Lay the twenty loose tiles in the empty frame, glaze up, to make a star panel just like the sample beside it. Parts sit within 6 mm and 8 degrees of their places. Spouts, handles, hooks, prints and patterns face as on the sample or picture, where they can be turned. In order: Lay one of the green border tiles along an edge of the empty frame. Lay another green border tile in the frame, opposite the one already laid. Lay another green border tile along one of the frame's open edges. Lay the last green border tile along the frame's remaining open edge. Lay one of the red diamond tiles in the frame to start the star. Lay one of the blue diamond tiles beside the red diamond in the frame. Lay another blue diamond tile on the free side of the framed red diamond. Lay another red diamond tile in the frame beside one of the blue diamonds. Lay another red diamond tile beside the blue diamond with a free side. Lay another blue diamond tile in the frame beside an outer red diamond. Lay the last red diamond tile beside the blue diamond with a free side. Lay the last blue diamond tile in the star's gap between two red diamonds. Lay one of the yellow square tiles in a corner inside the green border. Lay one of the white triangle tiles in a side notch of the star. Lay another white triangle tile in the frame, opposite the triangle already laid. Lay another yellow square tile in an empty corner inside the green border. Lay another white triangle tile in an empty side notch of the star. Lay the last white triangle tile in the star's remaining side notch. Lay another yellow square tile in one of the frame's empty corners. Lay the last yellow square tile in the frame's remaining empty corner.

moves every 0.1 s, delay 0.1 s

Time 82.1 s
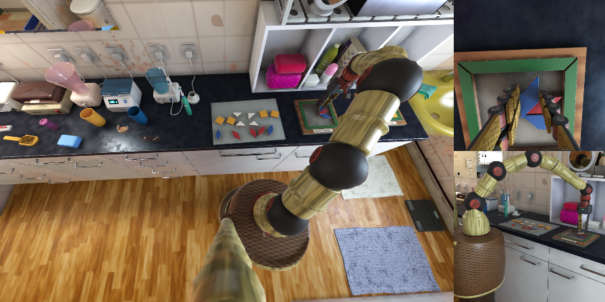C569 R643690398499600501600501507031e595571318

hold
hold
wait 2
R499500498
R499503498
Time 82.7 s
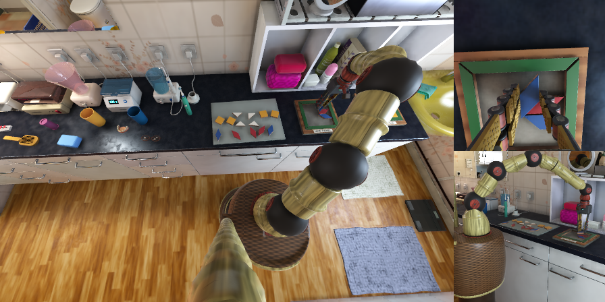C569 R643690398499600501600501507031e594570318

R499505498
R499504499
R499504499
R499504499
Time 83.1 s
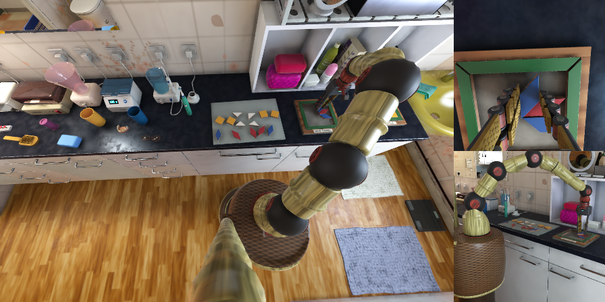C569 R643693398499600501600501507031e595571318

R499503499
R499501499
hold
hold
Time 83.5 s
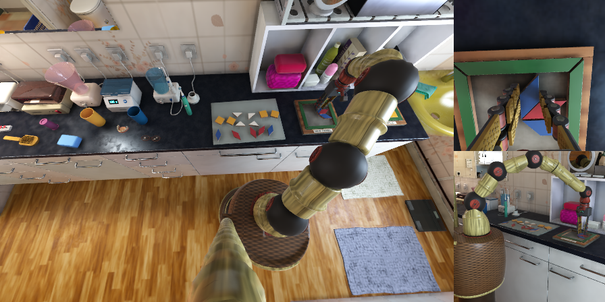C569 R643695398499600501600501507031e595572319

R499498499
hold
R499498499500500500510
R499498499500500500504
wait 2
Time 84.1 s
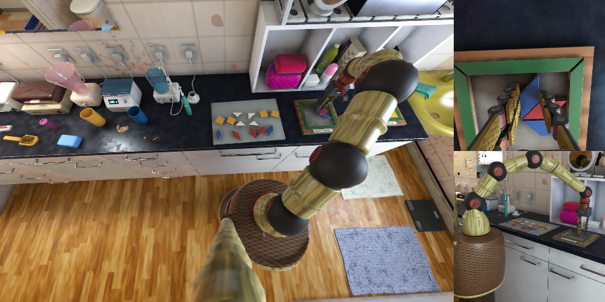C569 R643695398499600501600501507031e595572319

hold
hold
hold
hold
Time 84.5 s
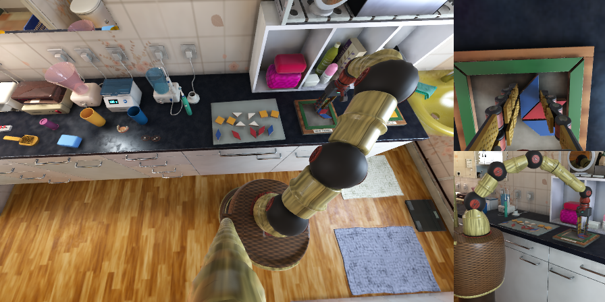C569 R643695398499600501600501507035e595572319

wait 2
R499494499
R498490499
R492486496
R483485492500501499500
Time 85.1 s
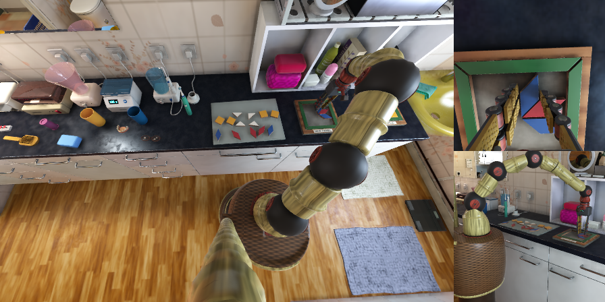C569 R643693398499600501600501507035e595572319

R471486487500502499500
R461489484500503500500
R453493480500504501500
R449495479500504500500
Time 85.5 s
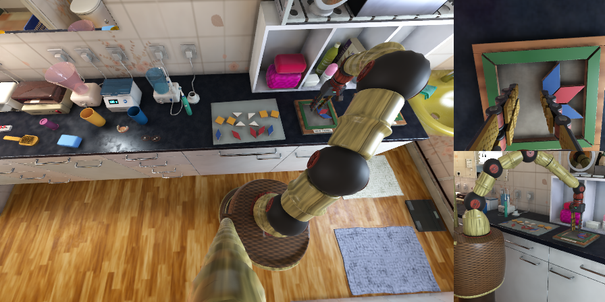C569 R631688393500600501600500504035e589564314

R447497478500504500500
R447498478499504501500
R447499478499504501500
R448498478499504501500
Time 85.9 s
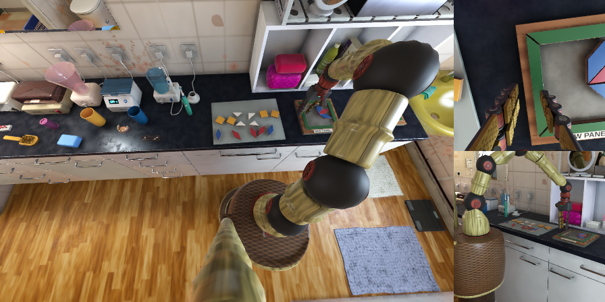C569 R611688384500600501600500499035e578555308

R448498477500504501500
R448498477500504501500
R448500478500504501500
R448500478499504501500
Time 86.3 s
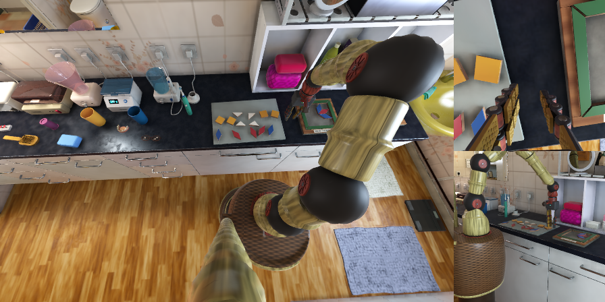C569 R590688376500600501600500493035e568548301

R448502478499504501500
R448503478500504501500
R450504479500504501500
R453503480500504501500
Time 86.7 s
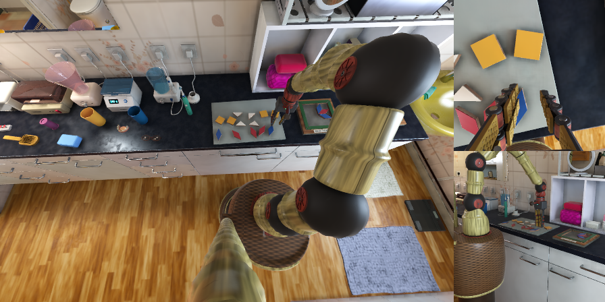C569 R569689367500600501599500487035e559544295

R460504482
R467503486500502501500
R479502490
R488501494500501501500
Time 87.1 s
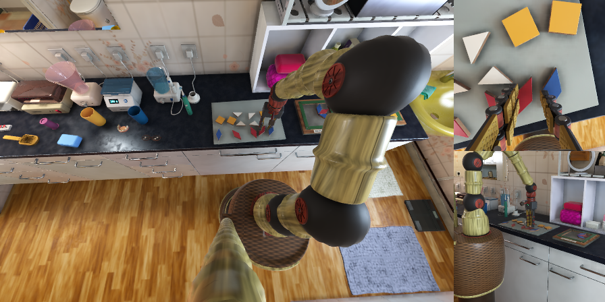C569 R554691361500600501599500483035e552543291

hold
hold
hold
hold
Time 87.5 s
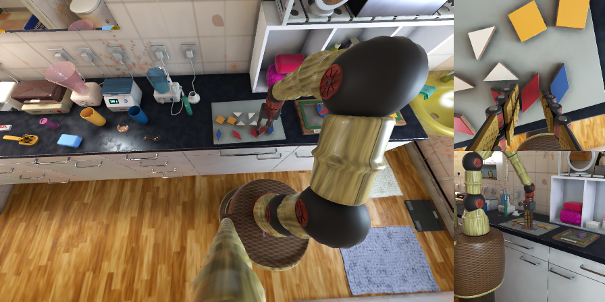C569 R552692360500600501599500483035e551542291

hold
R502499499
hold
R502499499
hold
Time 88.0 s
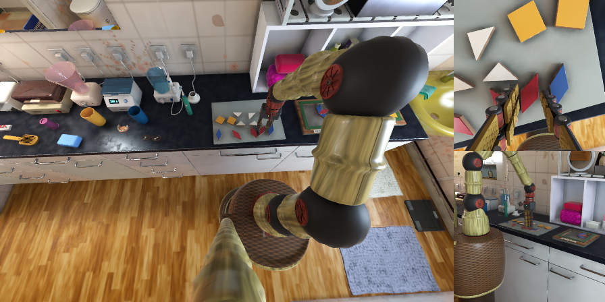C569 R552692360499600501599501483035e551542291

hold
R501502499
R501505499
R501507499
R501507499
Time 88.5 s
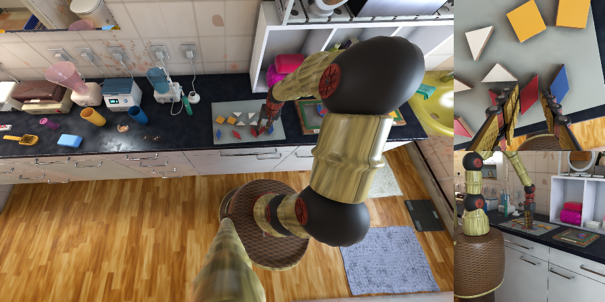C569 R552693360500600501599501483035e551543292

R501505499500501500500
R501503499
hold
hold
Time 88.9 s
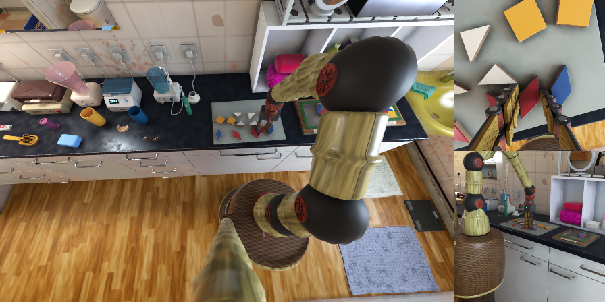C569 R552696360500600500598500482035e551544294

R501498499500500500492
hold
hold
hold
hold
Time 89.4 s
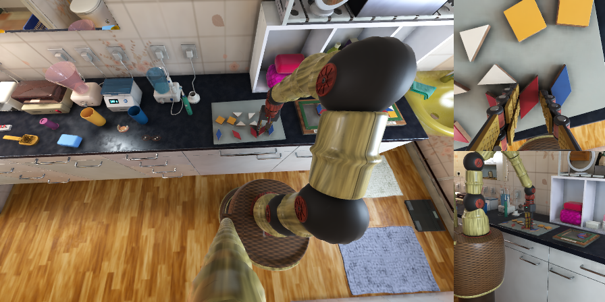C569 R552696360500600500598500482031e551544294

hold
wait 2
R500493499
R501487499
R508482502500497500500
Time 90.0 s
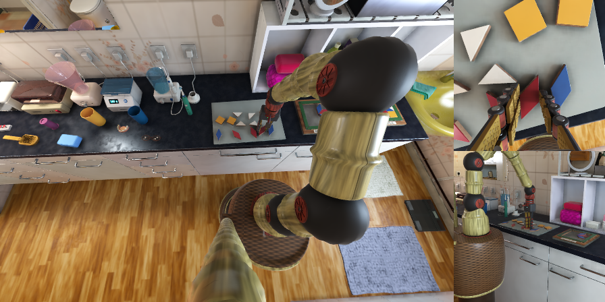C569 R552695360500600500598500482031e551544293

R516481505500494500500
R529483511500490500500
R540487517500487500500
R549492521500483500500
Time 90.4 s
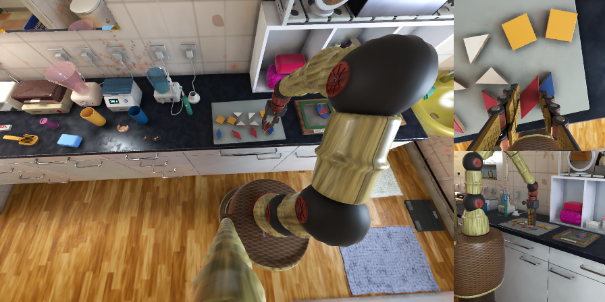C569 R560688364499600501600501492031e553542291

R552495522500482500500
R554496522501481499500
R554497522501481499500
R553498522501481499500
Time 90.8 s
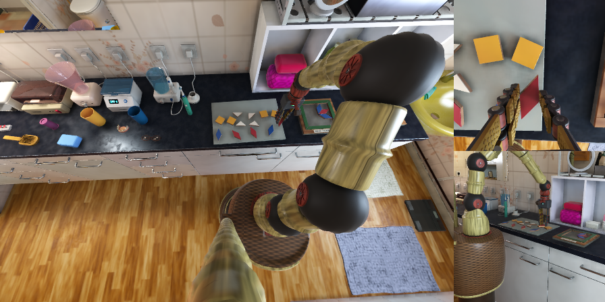C569 R580687373499600501599501517031e561545296

R553499522500481499500
R553499523501481499500
R553500523501481499500
R553501523501481499500
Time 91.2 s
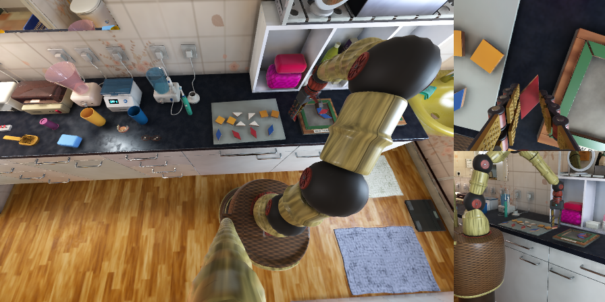C569 R601687382498600500591501542031e571551304

R552502522501481499500
R551503522501482499500
R548503521501483499500
R541502518501485499500
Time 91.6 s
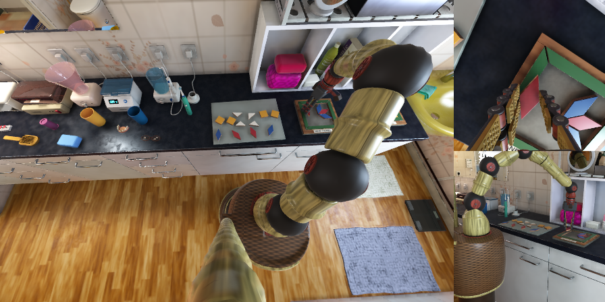C569 R622689391498600500577501564031e582559312

R533502514501488498500
R521501509501492498500
R511500504500495499500
R503499501
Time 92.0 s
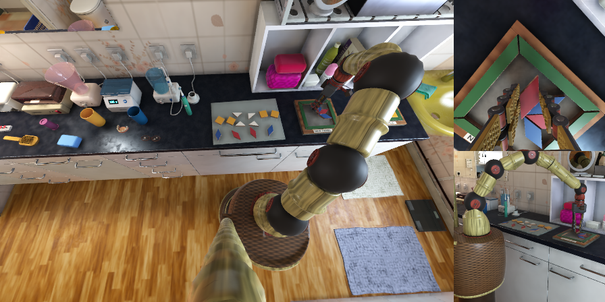C569 R634690397499600501566500575031e589566316

hold
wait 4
R498497499
R497497499
hold
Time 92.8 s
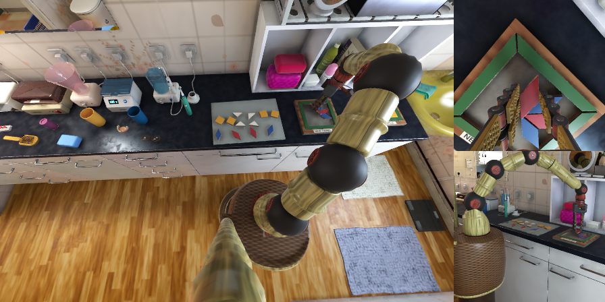C569 R634690397499600501565500576031e590567317

hold
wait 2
R499500499
R499503499
R499504499
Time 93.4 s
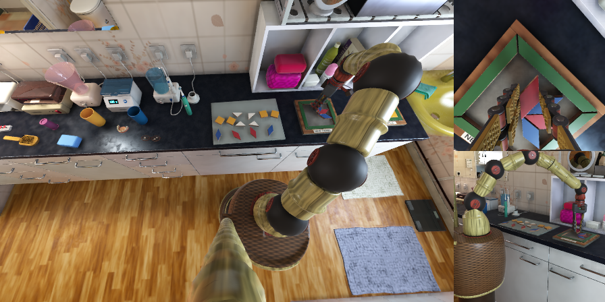C569 R634690397499600501565500576031e590567317

R499504499
R499504499
R499504499
R499503499
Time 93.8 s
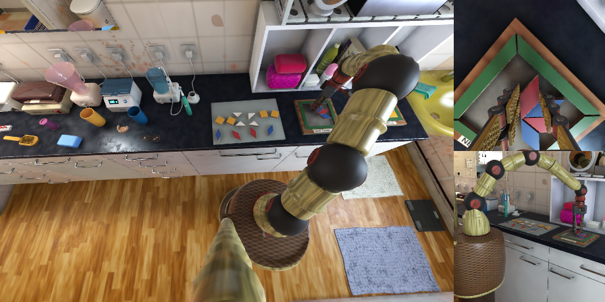C569 R634693397499600500565500576031e590568318

R499502499
hold
hold
hold
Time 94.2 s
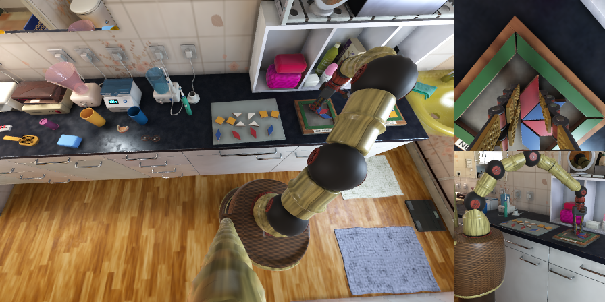C569 R634695397499600501565500576031e591569318

R499498499500501500510
R499498499500501500504
hold
hold
hold
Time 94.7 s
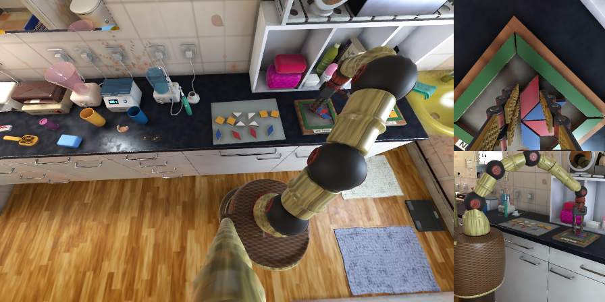C569 R634695397499600500566500575036e591569318

hold
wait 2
R499495499
R497490498500500500509
R491486496
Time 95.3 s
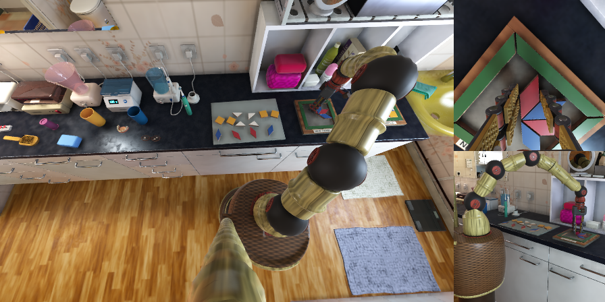C569 R634694397499600500566500575035e591569318

R483485493500502500500
R470487488500504499500
R458489483500505500500
R448493480500506500500
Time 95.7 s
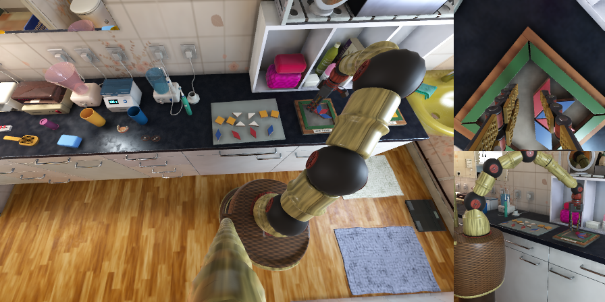C569 R626689394500600501568500573038e586564315

R445495479500507500500
R444498478500507500500
R444498479500507501500
R444498478499507501500
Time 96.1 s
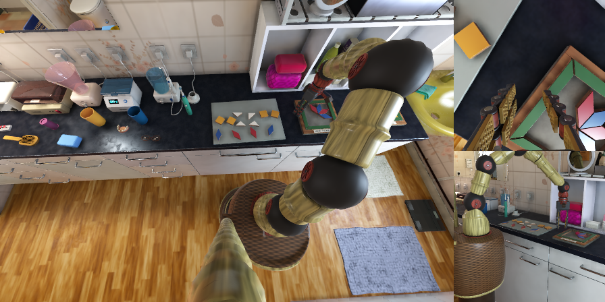C569 R605688386501600501575499566044e576555308

R444498478499507501500
R444498478500507501500
R444499478500507501500
R444499478500507501500
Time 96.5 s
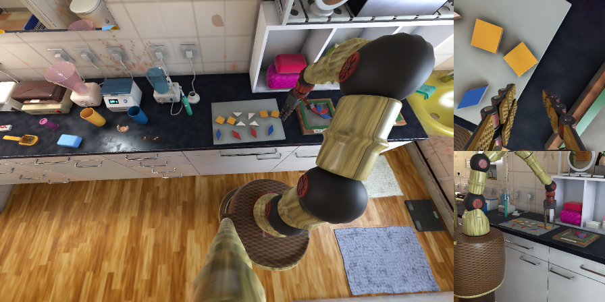C569 R583688377500600501581499558044e565548302

R444499479499507501500
R444499479499507501500
R445498479499507501500
R445499478500507501500
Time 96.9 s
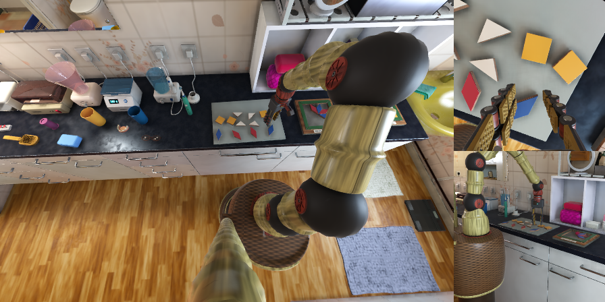C569 R561688369500600501587499550044e555544296

R445500478500507501500
R445502478500507501500
R446503479500507501500
R447504480500507502500
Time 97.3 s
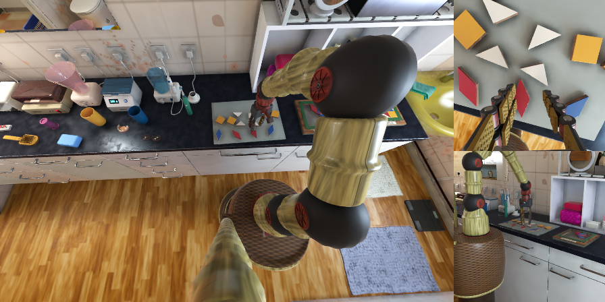C569 R539689360501600501591499541044e547542290

R449504480499506502500
R456503482499505501500
R465503486500505501500
R477502491
